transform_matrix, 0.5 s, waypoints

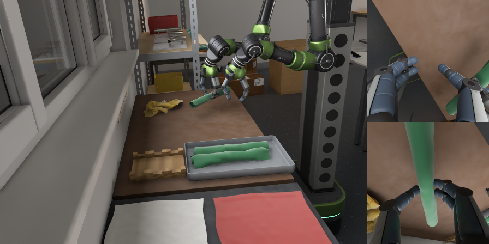R 492 128 882, 0 14 -99, -65 75 11, 25, tips 0 -24 146, 12 18 148, -12 19 148. L 396 248 901, 1 1 -100, 87 -49 0, 40, tips 0 29 145, 12 -28 146, -12 -28 147. Base. Camera 673 1580 1370, -3 -92 -39, -100 6 -7
right matrix: -0.759 -0.652 -0.002 0.492 -0.645 0.751 0.140 0.128 -0.089 0.107 -0.990 0.882; gripper: 0.025; thumb: 0.000 -0.024 0.146; index: 0.012 0.018 0.148; middle: -0.012 0.019 0.148
left matrix: 0.489 0.872 0.008 0.396 0.872 -0.489 0.009 0.248 0.011 0.002 -1.000 0.901; gripper: 0.040; thumb: 0.000 0.029 0.145; index: 0.012 -0.028 0.146; middle: -0.012 -0.028 0.147
base: 0.000 0.000 0.000

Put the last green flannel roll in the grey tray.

right matrix: -0.759 -0.651 -0.002 0.491 -0.645 0.751 0.140 0.127 -0.089 0.107 -0.990 0.883; gripper: 0.011; thumb: 0.000 -0.006 0.140; index: 0.012 0.004 0.143; middle: -0.012 0.003 0.143
left matrix: 0.489 0.872 0.008 0.395 0.872 -0.489 0.009 0.248 0.012 0.002 -1.000 0.901; index: 0.012 -0.029 0.146
base: 0.000 0.004 0.000
